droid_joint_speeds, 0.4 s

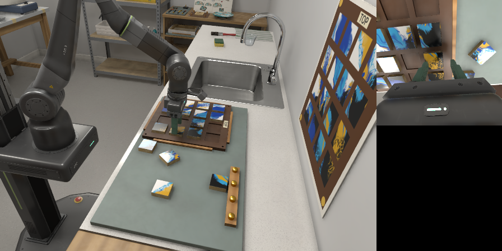R joints -17 34 91 0 55 18, 521 73 70, -1 0 -100, -3 -100 0, 57. Torso joints 487. Base. Camera 676 -714 642, -11 81 -58, 98 17 5

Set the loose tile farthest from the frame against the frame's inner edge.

[0.53, -0.04, -0.04, 0.00, 0.09, -0.50, 0.43, 0.000, 0.000, 0.000, 0.000]
